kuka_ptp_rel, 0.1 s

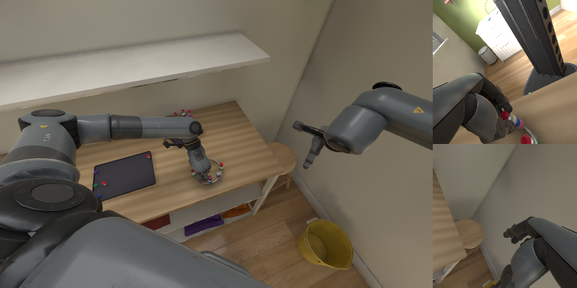R joints 70 71 -65 118 -125 81 -98, 521 -144 1073, 0 0 -100, 96 -28 0, 96, tips 17 -13 122, 29 106 123, 6 107 125, -18 107 121. L joints 41 68 -66 106 109 -67 -94, 412 219 863, 0 0 -100, 58 81 0, 10, tips 16 -33 123, 25 -60 124, 6 -58 124, -14 -43 57. Torso joints 752. Camera 121 27 1500, 58 23 -78, 36 -93 0

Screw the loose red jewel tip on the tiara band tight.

R: PTP_REL {A1 -0.03, A2 0.02, A3 0.00, A4 -0.03, A5 0.00, A6 -0.06, A7 -0.04}
L: PTP_REL {A1 -2.38, A2 3.07, A3 0.78, A4 3.07, A5 -0.93, A6 7.28, A7 8.49}
L: GRIP(16.1)
L: SET_thumb({thumb_x -0.2, thumb_y 3.1, thumb_z 0.1})
L: SET_index({index_x 0.1, index_y -3.0, index_z 0.2})
L: SET_middle({middle_x 0.0, middle_y -2.5, middle_z 0.1})
